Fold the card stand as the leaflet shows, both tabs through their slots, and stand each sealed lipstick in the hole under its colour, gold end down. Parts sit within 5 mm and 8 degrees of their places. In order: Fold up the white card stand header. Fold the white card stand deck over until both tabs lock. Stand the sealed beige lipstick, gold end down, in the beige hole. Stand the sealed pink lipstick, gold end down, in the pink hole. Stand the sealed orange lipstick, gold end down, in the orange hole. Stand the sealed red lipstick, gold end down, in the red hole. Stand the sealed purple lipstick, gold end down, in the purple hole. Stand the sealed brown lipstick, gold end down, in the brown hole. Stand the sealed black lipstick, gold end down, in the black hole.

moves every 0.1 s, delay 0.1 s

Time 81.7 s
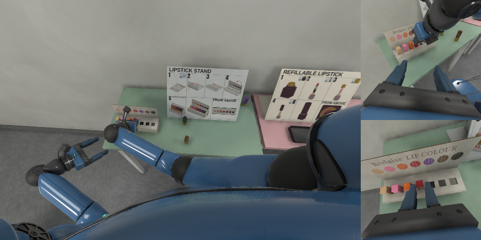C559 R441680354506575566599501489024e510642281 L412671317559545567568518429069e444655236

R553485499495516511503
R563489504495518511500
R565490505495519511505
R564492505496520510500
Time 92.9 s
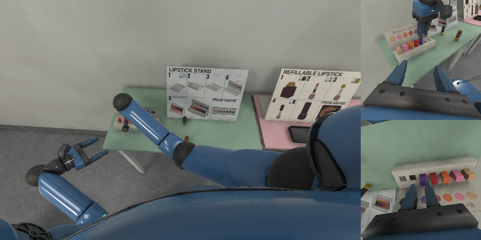C559 R451676356505596527400507494027e511638292 L412671317559545567568518429069e444655236

R531496483502465483500
R532498484501465481503
R532499483500465480500
R531499483500464480500
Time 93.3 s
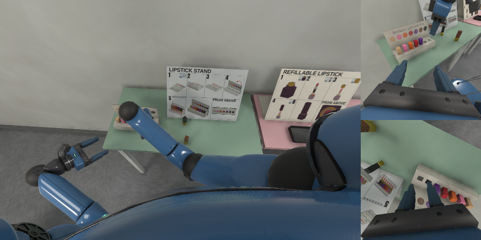C559 R463675349512593534418529450032e517644286 L412671318559545567568518429069e444655236

R532499483499464479500
R533500483499464478505
R532499483498465478500
R532499483496466476500
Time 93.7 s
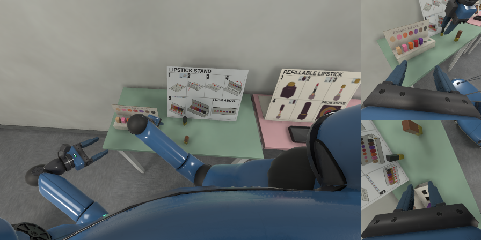C559 R478674342520588542469547417037e527650277 L412671317559545567568518429069e444655236

R532500483495467475500
R530500483495467475505
R529501484494468476500
R528503485493469476500
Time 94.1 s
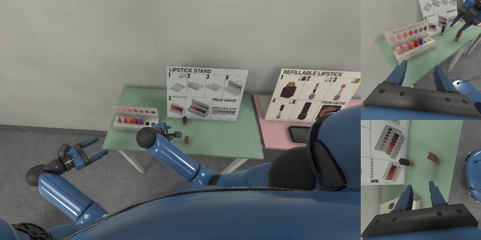C559 R491674334528582549531541414042e538653269 L412671317559545567568518429069e444655236

R528505485492469475500
R527507485492470474503
R522507488493475478500
R516505492495482484500
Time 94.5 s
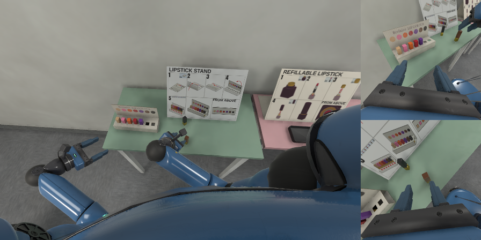C559 R503677328534576555577511437045e550655262 L412671318559545567568518429069e444655236

R508503496497491492500
R502501499499497497500
hold
hold
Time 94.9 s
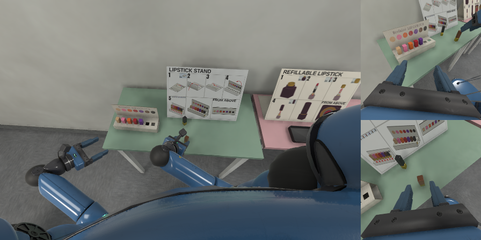C559 R507678326536574557585499447045e555655259 L412671317559545567568518429069e444655236

R503505504500499501500
R507510509500497501495
R510515512500496500500
R510518515500497500489
